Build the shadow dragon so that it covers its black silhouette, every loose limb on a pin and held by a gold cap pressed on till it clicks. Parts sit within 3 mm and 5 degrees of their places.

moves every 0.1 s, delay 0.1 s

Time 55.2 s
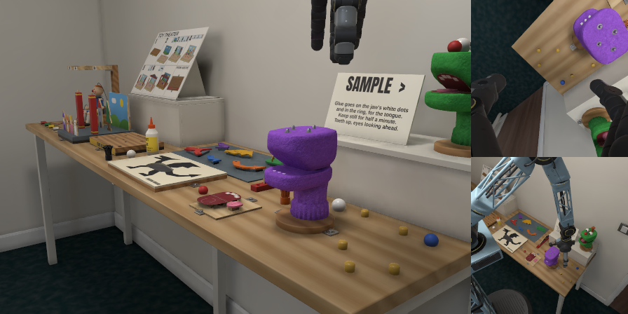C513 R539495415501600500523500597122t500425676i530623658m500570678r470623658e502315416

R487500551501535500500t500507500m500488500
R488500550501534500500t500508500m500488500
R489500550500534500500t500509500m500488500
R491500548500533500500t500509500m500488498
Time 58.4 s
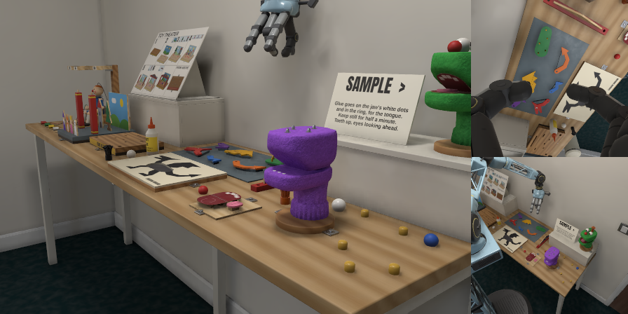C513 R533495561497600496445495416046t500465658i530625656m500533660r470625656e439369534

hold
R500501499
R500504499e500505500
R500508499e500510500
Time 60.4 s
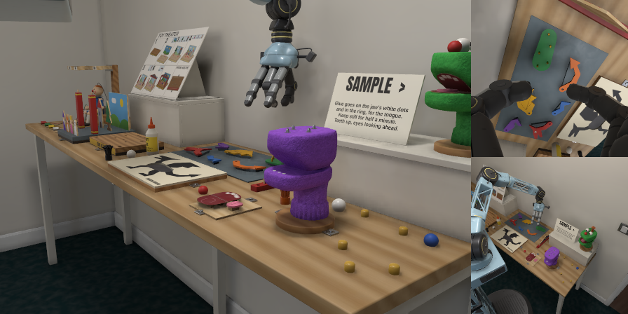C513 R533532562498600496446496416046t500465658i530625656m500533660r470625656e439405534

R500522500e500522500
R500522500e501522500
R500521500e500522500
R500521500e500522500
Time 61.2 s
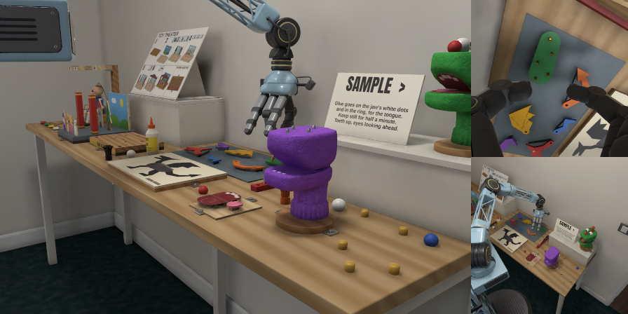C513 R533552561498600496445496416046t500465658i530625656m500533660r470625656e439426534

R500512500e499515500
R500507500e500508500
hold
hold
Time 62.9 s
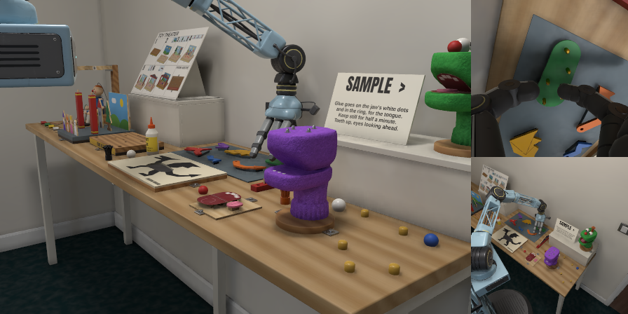C513 R537569565497600496445495417022t500475658i530625656m500520660r470625656e445441535

R500504500t500501499i500494505m500495498r500494505
R500503499t500502500i500500501m500497500r500500501
R500501499t500505500i500501499m500496500r500501499
Rm500496501
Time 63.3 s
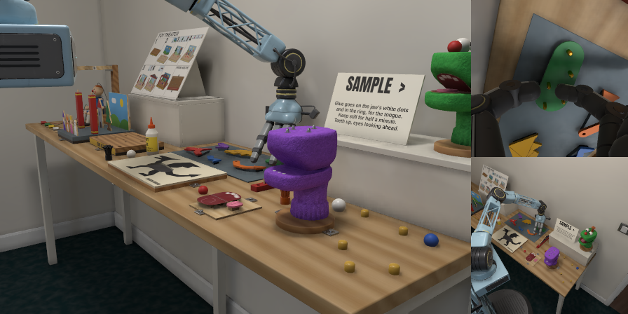C513 R537571565497600496445495417017t500477658i530622659m500517659r470622659e445442535

Rt500505500m500495500
Rt500504500m500495500
Rt500504500m500495500
Rt500504500m500495500
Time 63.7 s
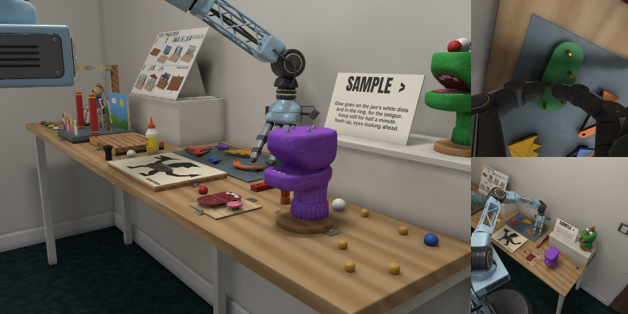C513 R537571565497600496445495417007t500482658i530624657m500511660r470624657e445442535

Rt500504500m500496500
Rt500505500
R500499500t500500499m500499500
R500493500t500501498i500498502m500497498r500498502
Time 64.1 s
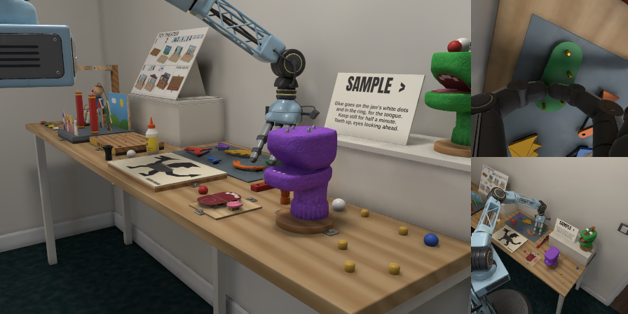C513 R537570565497600496445495417000t500485658i530624657m500508660r470624657e445442535

R497487499i500493506m500496497r500493506
R488481498500501500500t500502499m500496498
R476479497i500492506r500492506
R461483495500502500500i500492506r500492506e464476503
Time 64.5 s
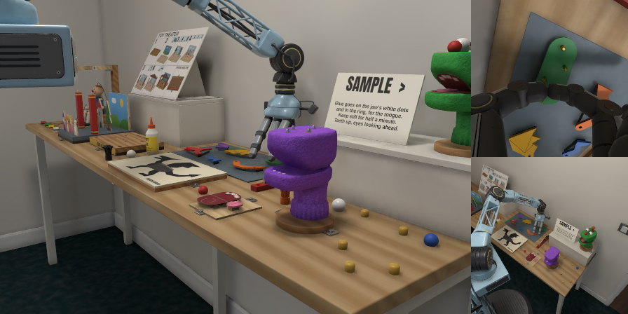C513 R535566564497600497444496417000t500486657i530620661m500506659r470620661e442437535

R451488493i500492506r500492506e456477503
R446493492499502500500i500493505r500493505
R445496492499502500500i500495503r500495503
R445498492499503500500i500498501r500498501e456481498
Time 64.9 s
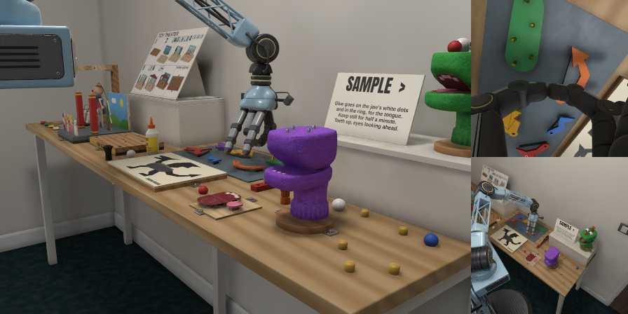C513 R515560562498600497442496419000t500486657i530611668m500506659r470611668e425426536

R445498493e456484497
R445498492499502501500i500502499r500502499e458485495
R445499492499502501500e459485493
R445500492499503500500e459486492
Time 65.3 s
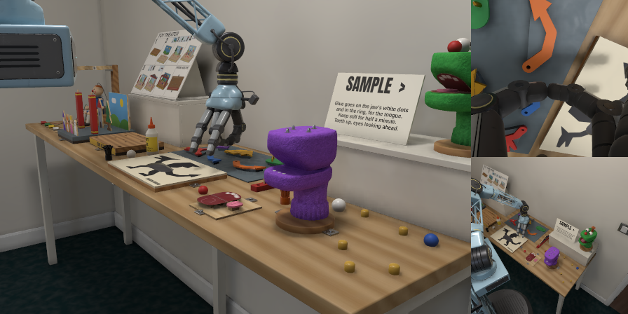C513 R491559559498600497439496421000t500486657i530609669m500506659r470609669e406418534

R445500493e460486490
R445501492500502501500e461488489
R446502492500502501500e462490488
R452504493499502500500e466493489
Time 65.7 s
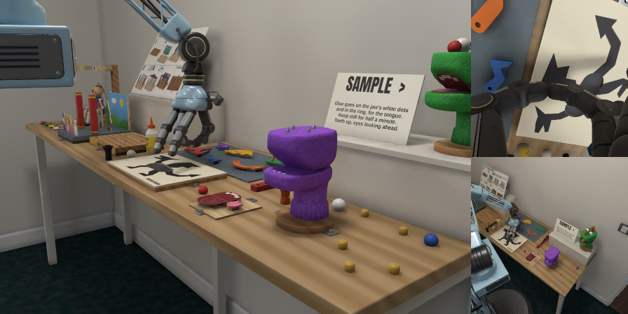C513 R467559555497600497436496423000t500486657i530610668m500506659r470610668e389412530

R459506494499502500500e473495491
R473510496e483501496
R484513498e492506501
R494509499500500501500e498506502
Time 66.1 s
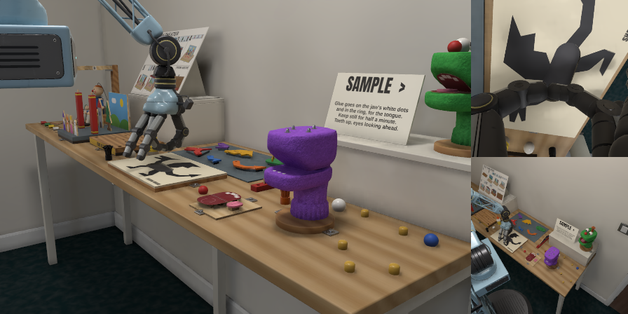C513 R450562553498600497434496425000t500486657i530610668m500506659r470610668e377410526

Re501502501
hold
R500500500
R500499500
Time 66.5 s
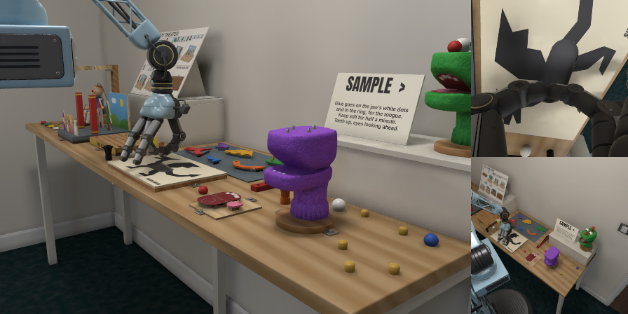C513 R448564553497600497434496425000t500486657i530610668m500506659r470610668e376411526

R501493500
R503486500m500498499
R513481502t500499500i500504497m500502500r500504497
R525480504500499500500t500495501i500510493m500509501r500510493
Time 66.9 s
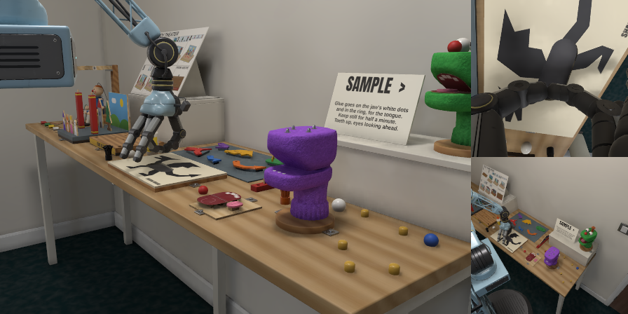C513 R449562553497600497434496425000t500486657i530610668m500506659r470610668e376409525

R540485506500498500500t500491502i500513489m500513501r500513489e525501507
R551490507500498500500t500492500i500511491m500512500r500511491e532507511
R556494507500498500500m500508500e538511513
R557497507500498500500e541512512
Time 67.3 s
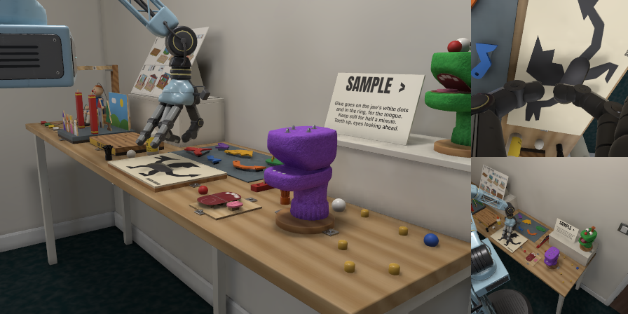C513 R467555556497600497436495423017t500479658i530621660m500518660r470621660e390410529

R557498507500498500500t500499500i500504496r500504496e542513511
R556498508500497500500e541513509
R556499508e541515508
R556500508501498500500i500503497r500503497e542518507
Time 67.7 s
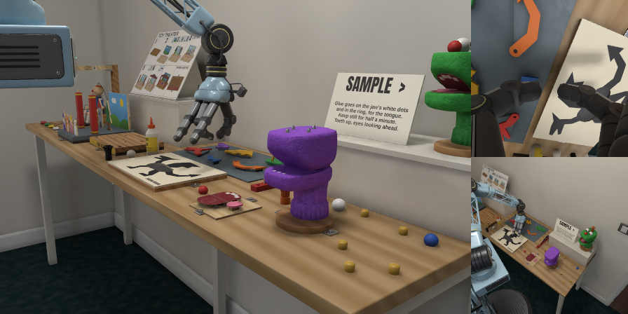C513 R489554558497600496439495421021t500477658i530622660m500521660r470622660e404414532

R556502507501497500500
R556502507
R556503508501498499500i500503497r500503497
R555505508501498499500e543523500
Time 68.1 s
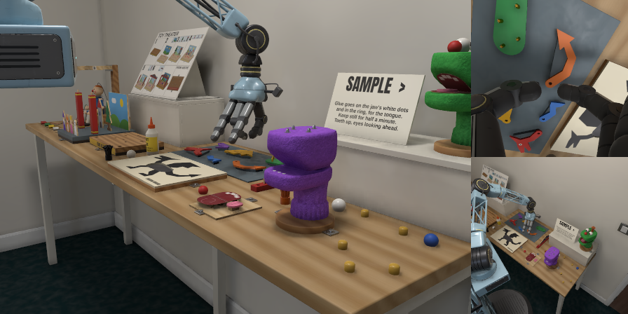C513 R513554562496600496442494419021t500477658i530621660m500521660r470621660e423422535

R548509507501498499500e538526500
R539513505501498499500i500503497r500503497
R524516503
R511517501i500503497r500503497
